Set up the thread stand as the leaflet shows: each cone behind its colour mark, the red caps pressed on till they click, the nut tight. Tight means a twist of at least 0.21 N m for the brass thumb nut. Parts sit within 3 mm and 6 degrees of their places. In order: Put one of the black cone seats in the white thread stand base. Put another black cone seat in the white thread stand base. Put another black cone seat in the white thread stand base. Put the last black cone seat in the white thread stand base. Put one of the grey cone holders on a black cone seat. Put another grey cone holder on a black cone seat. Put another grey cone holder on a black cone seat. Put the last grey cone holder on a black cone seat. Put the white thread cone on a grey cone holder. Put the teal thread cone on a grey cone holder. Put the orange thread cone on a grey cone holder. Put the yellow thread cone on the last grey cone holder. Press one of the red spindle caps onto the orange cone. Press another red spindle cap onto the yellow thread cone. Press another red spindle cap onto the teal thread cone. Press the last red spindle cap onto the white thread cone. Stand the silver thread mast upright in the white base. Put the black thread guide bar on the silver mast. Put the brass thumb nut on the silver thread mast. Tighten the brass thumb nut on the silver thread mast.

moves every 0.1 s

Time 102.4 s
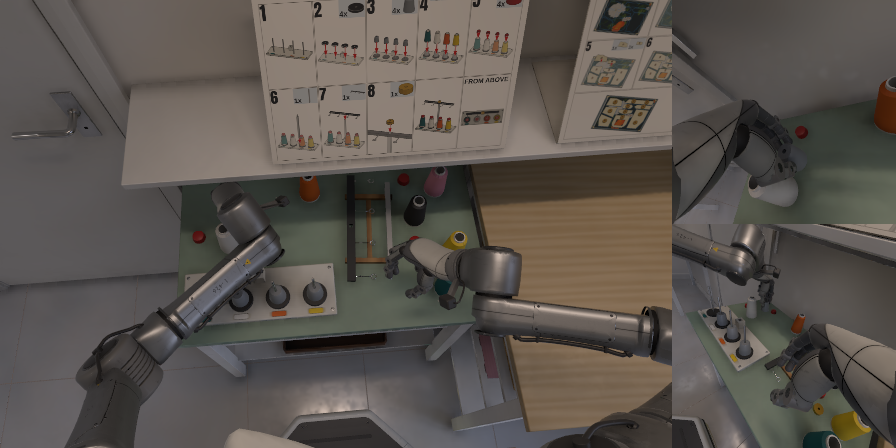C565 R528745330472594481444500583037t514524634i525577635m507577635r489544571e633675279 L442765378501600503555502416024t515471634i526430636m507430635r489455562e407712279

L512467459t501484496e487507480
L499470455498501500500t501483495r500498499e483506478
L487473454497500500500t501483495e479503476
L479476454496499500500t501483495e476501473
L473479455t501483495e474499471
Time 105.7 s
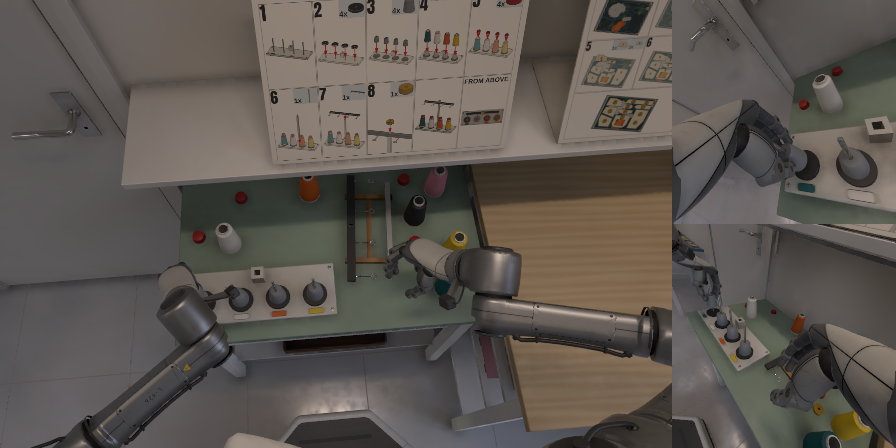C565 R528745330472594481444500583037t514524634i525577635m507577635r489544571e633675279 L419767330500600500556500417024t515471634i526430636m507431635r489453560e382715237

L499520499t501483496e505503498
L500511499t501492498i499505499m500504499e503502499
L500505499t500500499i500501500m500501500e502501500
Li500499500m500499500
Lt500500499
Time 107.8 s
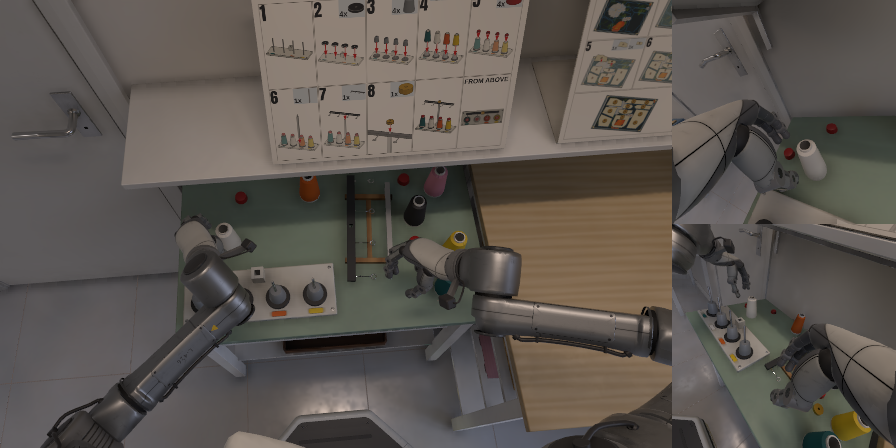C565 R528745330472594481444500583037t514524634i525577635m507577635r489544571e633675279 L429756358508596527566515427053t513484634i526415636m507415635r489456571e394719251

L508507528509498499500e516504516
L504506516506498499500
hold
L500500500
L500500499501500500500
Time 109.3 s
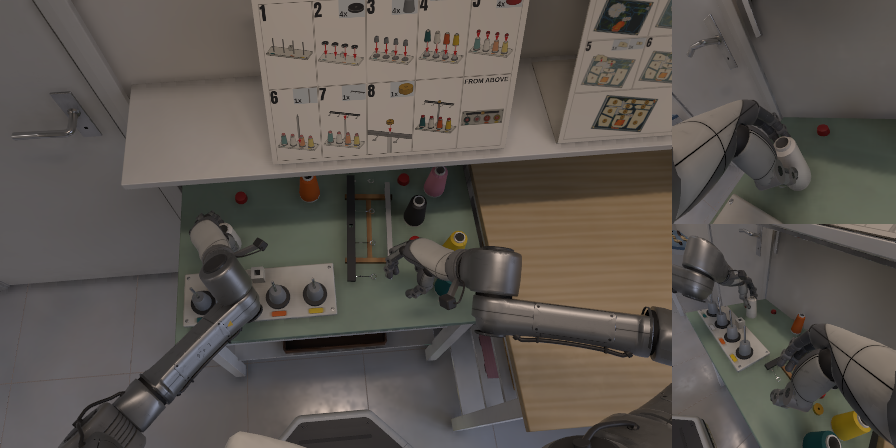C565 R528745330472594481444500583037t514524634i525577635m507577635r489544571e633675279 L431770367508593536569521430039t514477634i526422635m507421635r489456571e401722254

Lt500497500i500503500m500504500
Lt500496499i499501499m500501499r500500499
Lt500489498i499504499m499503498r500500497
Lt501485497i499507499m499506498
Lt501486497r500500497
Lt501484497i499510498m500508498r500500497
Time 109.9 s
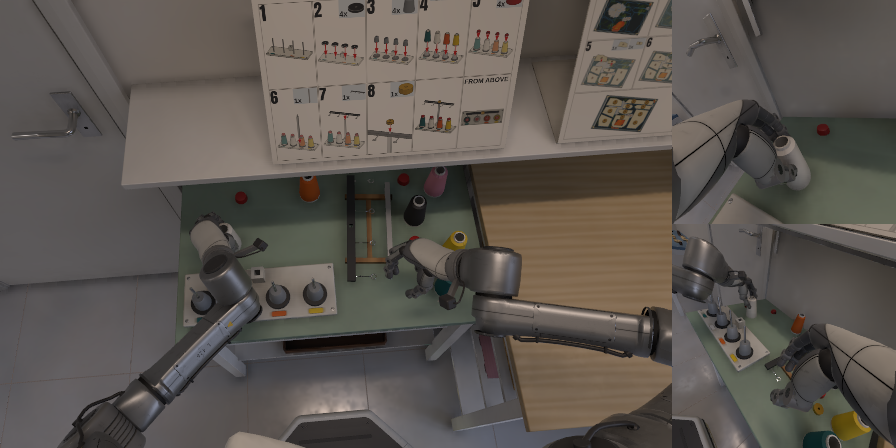C565 R528745330472594481444500583037t514524634i525577635m507577635r489544571e633675279 L432770367508593536569521430036t514475634i526423635m506423635r489456568e401721254

Lt501485497m500509498r500500497
L499498499t501484497i499510498r500500497
L499491498t501484496m500508498r500499497
L500482496t501483496r500499497
L502471489t501483496m500507498r500499497
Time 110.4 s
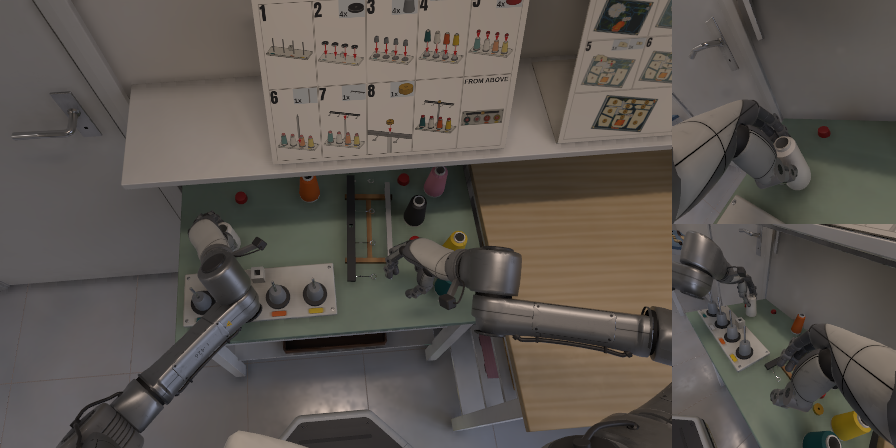C565 R528745330472594481444500583037t514524634i525577635m507577635r489544571e633675279 L432766366508593536569521430035t514475634i526424635m507424635r489456563e400721254

L505464482t501483496r500499498e491499493
L506461475t501483496e491499491
L507461471t500483496r500499499e493500488
L508461469t500483496e495500488
L509462468t500483496
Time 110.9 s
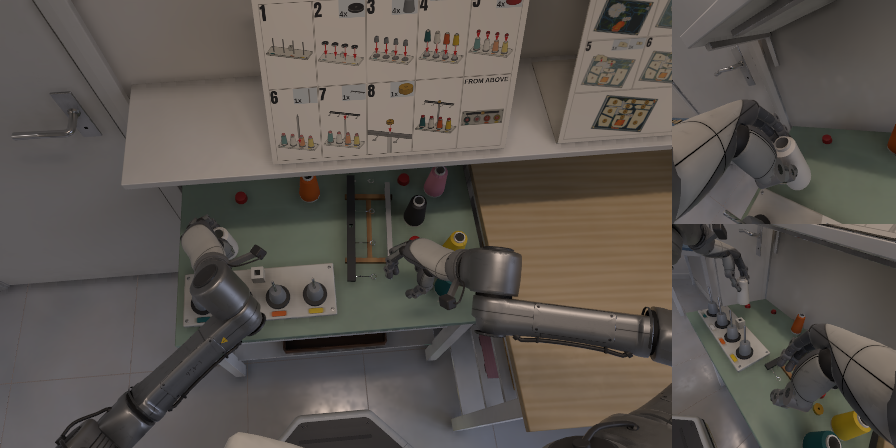C565 R528745330472594481444500583037t514524634i525577635m507577635r489544571e633675279 L435746353508593536568521430035t514475634i526424635m507424635r489454561e396721247

L509465466t500483496r500499500
L510470463t500483496
L510478463t500483496e501504485
L509487466t500483496e501503485
L506499476t500483496e501503486
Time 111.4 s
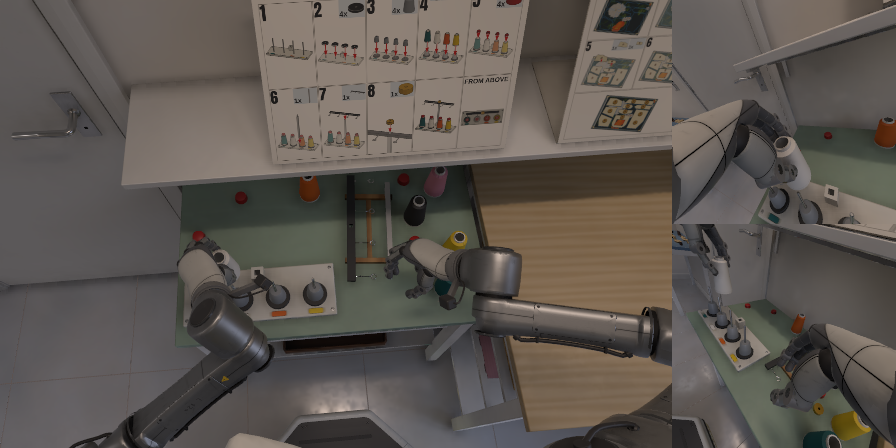C565 R528745330472594481444500583037t514524634i525577635m507577635r489544571e633675279 L440732334508593536569521430035t514475634i526424635m507424635r489453561e397723239

L504507486t500483496
L501506493t500483496
L500502497t500483496
Lt500483496
Lt500483496
Lt500483496
Lt500483496
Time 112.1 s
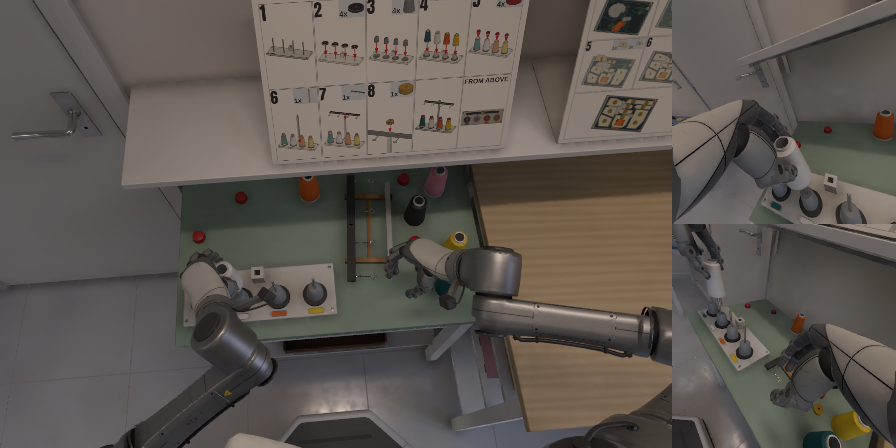C565 R528745330472594481444500583037t514524634i525577635m507577635r489544571e633675279 L441734331508593536569521430035t514475634i526424635m507424635r489453561e397724235

L500501499t500483496i498509498
L499508500t500483496
L498518500499500500500t500483496
L498528500t500483496e498499493
L499535499t500483496e498499491
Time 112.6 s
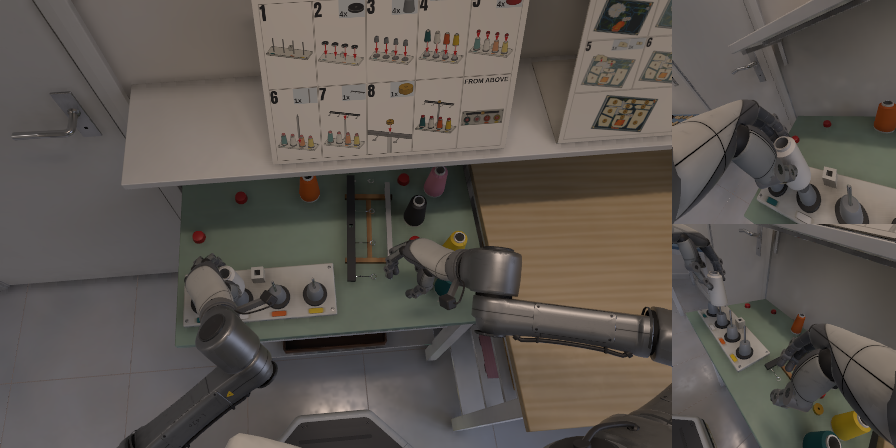C565 R528745330472594481444500583037t514524634i525577635m507577635r489544571e633675279 L441744331508593535569520430035t514475634i526424635m507424635r489453561e397724233

L499539499t499483496e499500490
L499538498t499483496e501501491
L499530499t499483496
L500523499t499483496
L500517499t499483496
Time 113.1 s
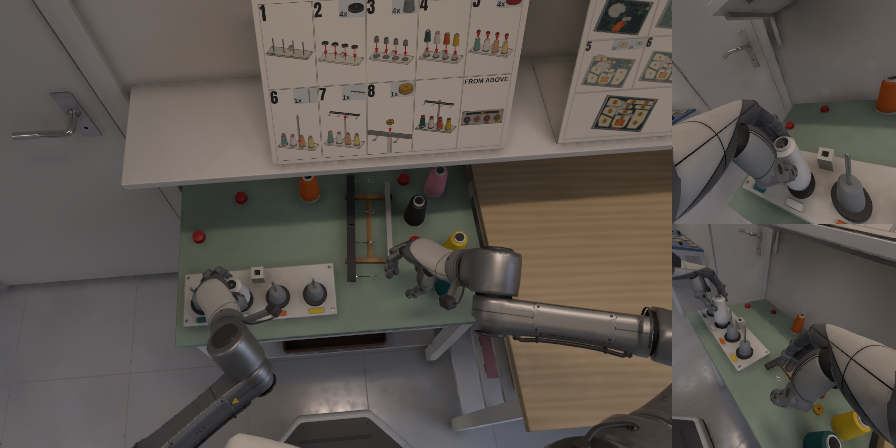C565 R528745330472594481444500583037t514524634i525577635m507577635r489544571e633675279 L441761331508593535568520430035t514476634i526424635m507424635r489453561e397724228

L500513498t499487497i499507499m500505499
L499508498t500496500i500502500m500502500
Lt500501500i500499500m500499500
L499501499
Lt500501500
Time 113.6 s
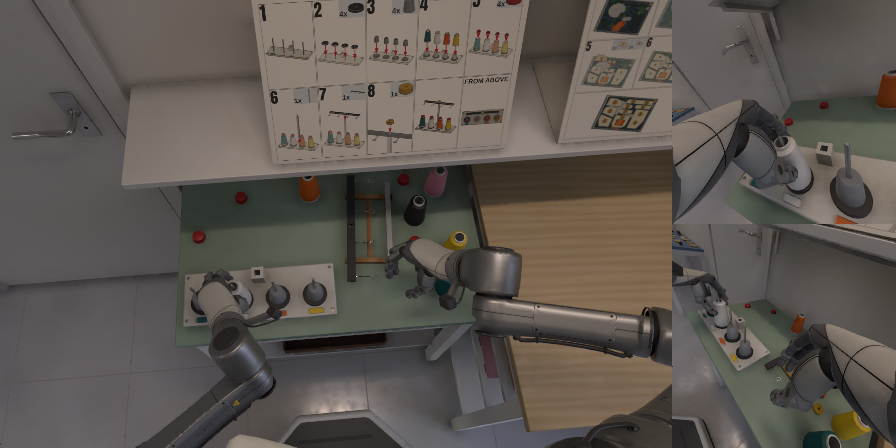C565 R528745330472594481444500583037t514524634i525577635m507577635r489544571e633675279 L441764331508593535569520430039t514477634i526422635m507422635r489453561e398724227

Lt500501500i500499500m500499500
Lt500503500i500497500m500497500
Lt499504500i500496500m500496500
hold
R501499499t500499500i500502500m500501500 L500497499t500501500i500499500r500502505
R505500501t499495500i500505500m500505500 L500490499
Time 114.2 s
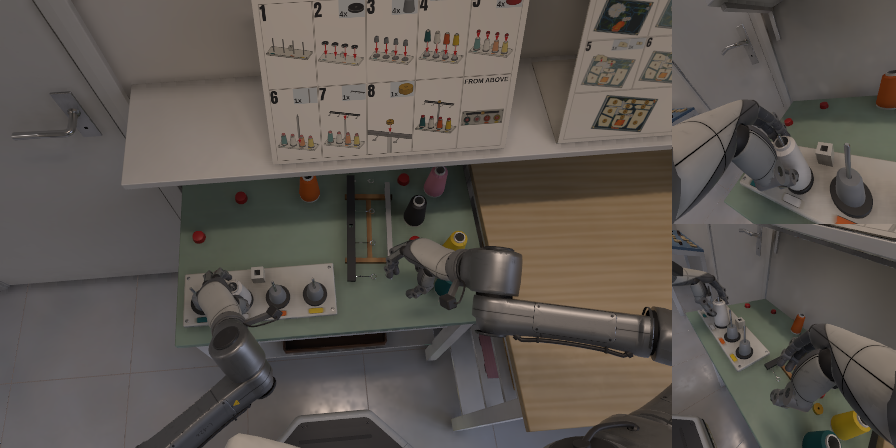C565 R528745330472594481444500583037t514524634i525577635m507578635r489544571e633675279 L441764331508593535569520430047t513481634i526418635m507418635r489454562e398724227

R512502503501500499500t499492500i500508500m500508500 L499481499r500501506e496498506
R521508506501500498500m500506500 L500474500r500501506
R530513509501500498500e508484498 L499471499500501500500
R537516511502500498500 L492475498499505499500r500501503
R540517512502500497500 L484483496499509499500
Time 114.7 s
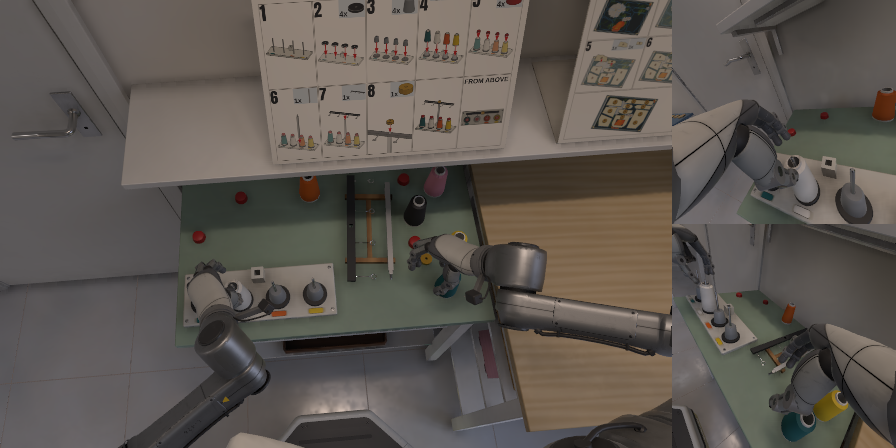C565 R544752335475595483444500583052t513516634i525585635m507585635r489544571e637668277 L439751331511594534565519426046t513481634i526418635m507418635r489456570e394722229

R539515511502500497500 L472487493499513498500
R536512510 L462488490498515497500r500500501e443463484
R527511507501500498500 L457486489498516497500e438451483
R517510505501500498500 L456485489498517497500e440443483
R509506502 L455484490497517497500e444436485
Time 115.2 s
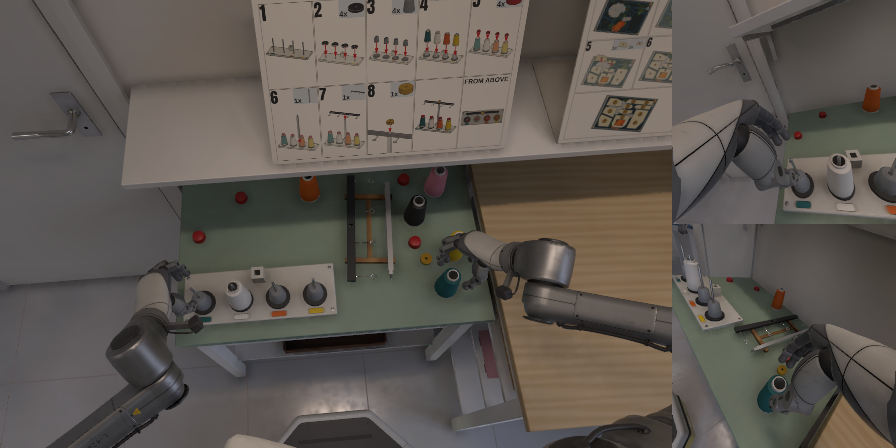C565 R558758339478596485443500583052t513516634i525585635m507585635r489544571e639663276 L421745326522594526544514411046t513481634i526418635m507418635r489456571e366701221

L455483489496517497500e449429489
L455481489496516497500e455422494
L455481490496516498500
L457481491495516498500
L461482491495516498500
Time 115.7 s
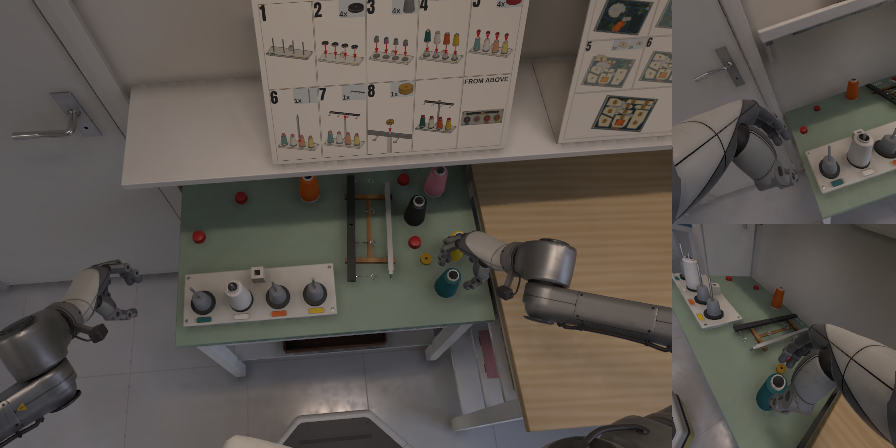C565 R559758339479597485444500583052t513516634i525585635m507585635r489544571e639663276 L396735320532594508512504401046t513481634i526418635m507418635r489456571e343660219

L471487494496514498500
L482493496497511499500
L491497498498506500500
hold
hold
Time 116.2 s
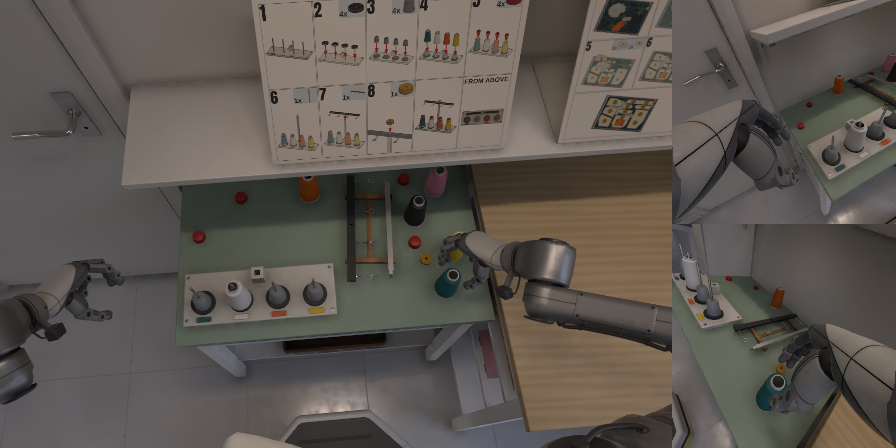C565 R559758339479597485444500583052t513516634i525585635m507585635r489544571e639663276 L389732319534594500499500400046t513481634i526418635m507418635r489456571e340640225

hold
hold
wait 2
R501499499 L501500499
R501499499
hold
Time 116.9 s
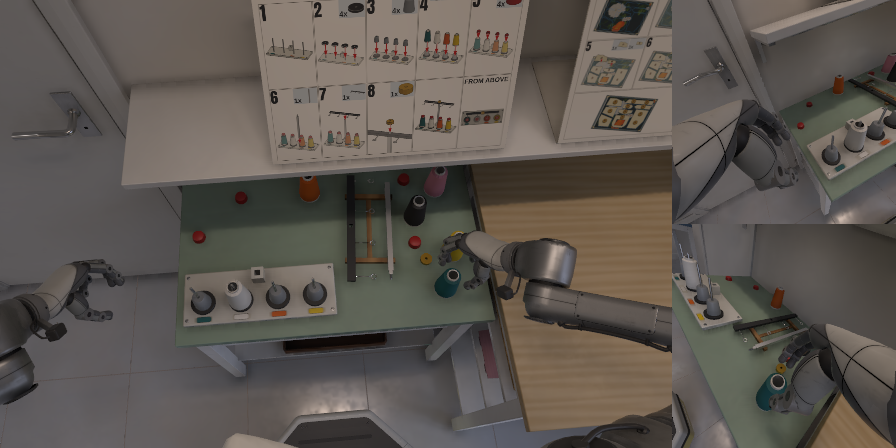C565 R559758339479597485444500583052t513516634i525585635m507585635r489544571e639663276 L389732319534594500499500400046t513481634i526418635m507418635r489456571e340640225

hold
R500507499
R501514500
R501518500
R500519499t501505500i500499500m500498500
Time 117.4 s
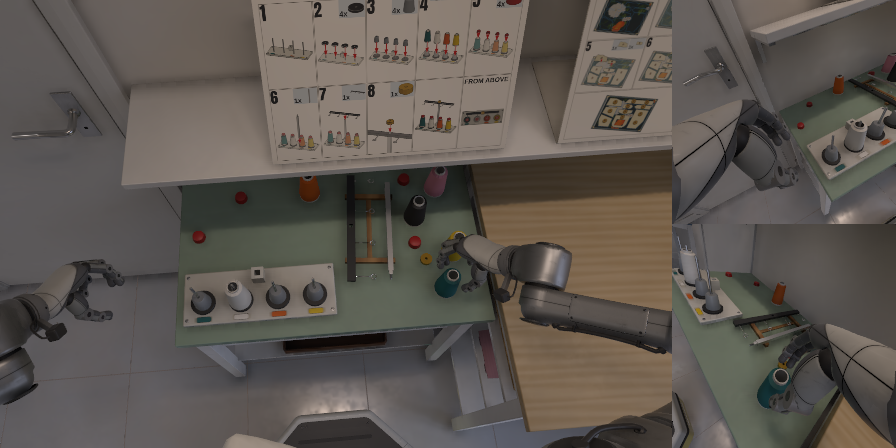C565 R559765339479596485444500583052t513517634i525585635m507585635r489544571e638667276 L389732319534594500499500400046t513481634i526418635m507418635r489456571e340640225

R501518499t501508500i500495500m500495500
R500514499501500500500t502510500i500492500m500491500
R500507499i500489500m500490500
Rt501504500i500490500m500495500
Rt500503499i500500499m500499499
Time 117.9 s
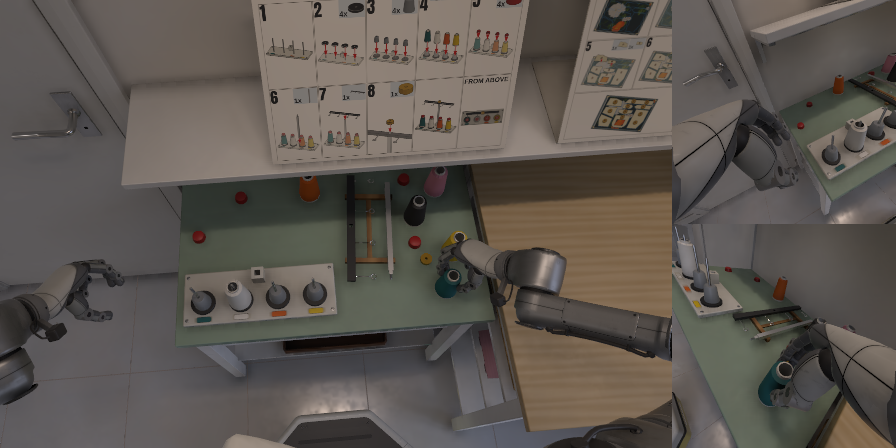C565 R559770340479597486444500583036t514523635i526576636m507577636r489544571e636672275 L389732319534594500499500400046t513481634i526418635m507418635r489456571e340640225

Rt501511497i500499499m499497498r500500498
Rt502518496i499496499m499494498r500500497
Rt502518496i499493499m500492498r500500497
Rt501517496i499491498m500491497r500500497
Rt501516496m500490497r500500497
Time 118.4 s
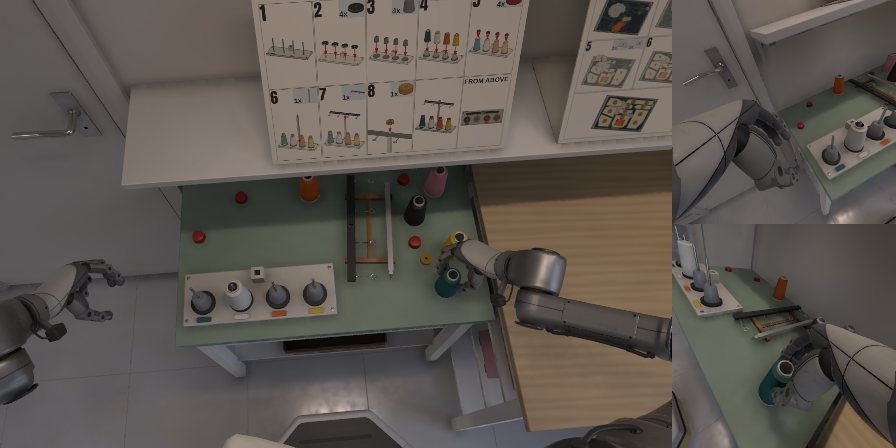C565 R560770339479597486444500583035t515527634i526577635m507577635r489544567e636672275 L389732319534594500499500400046t513481634i526418635m507418635r489456571e340640225

R500498499t501516496r500500497
R498489499t501517496r500500497
R494479499t501517496m500491498r500501497
R482470498t501517496r500501497
R470465497t501517496r500501497
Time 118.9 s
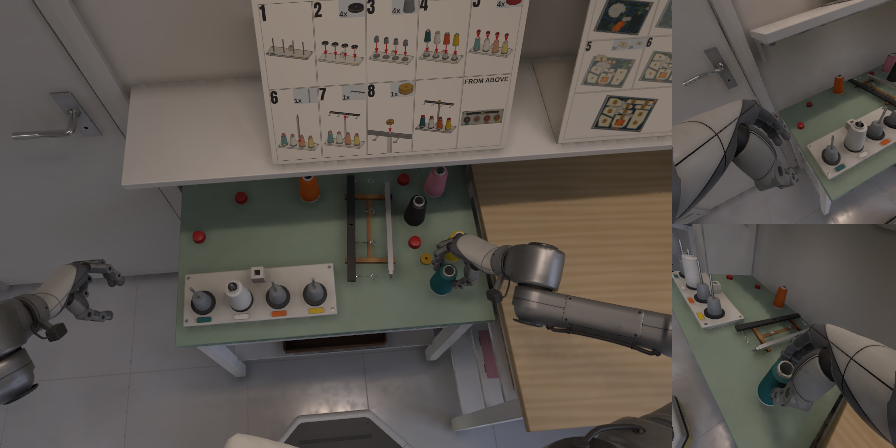C565 R554760339479597486444500583035t515526634i526577635m507577636r489545562e637669275 L389732319534594500499500400046t513481634i526418635m507418635r489456571e340640225

R460466497t501517496
R455470496t501517496r500501498 L500499499
R452473497t501517496r499502499e485507522
R450475496499499500500t501517496e480511525
R450477496t501517496e477515525
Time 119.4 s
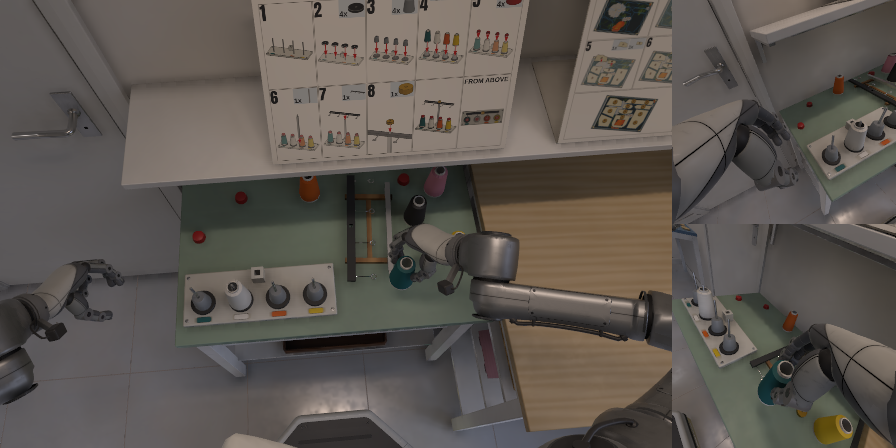C565 R531746338479597485443500582035t515526634i526577635m507577636r489547560e631672284 L389732319534594500499500400046t513481634i526418635m507418635r489456571e340640225

R449478496t501517496e473519525
R449480495t501517496e469519526
R449481495t501517496e466517528
R448483496501499501500t501517496e462517528
R447485496t501517496e458517527
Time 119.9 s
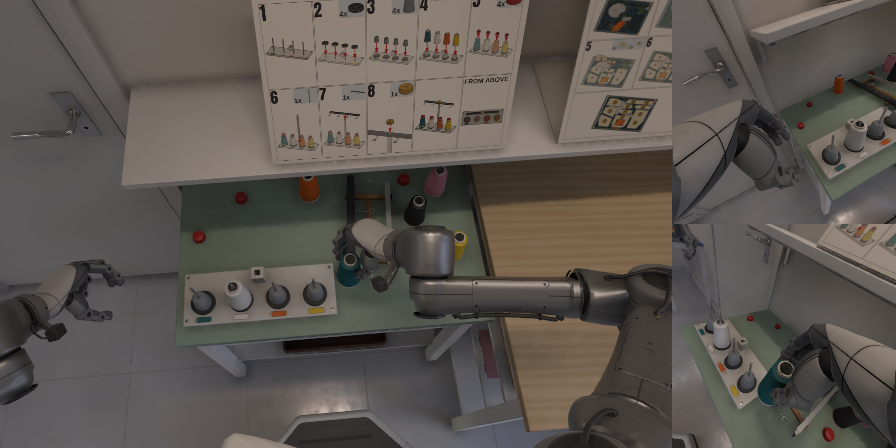C565 R500735336479597485443500582035t515526634i526577635m507577636r488547560e614682298 L389732319534594500499500400046t513481634i526418635m507418635r489456571e340640225

R448486495t501517496e454515526
R448487495t501517496e451514524
R447490495t501517496e449513521
R447492494t501517496e447511519
R446493494t501517496e446509516
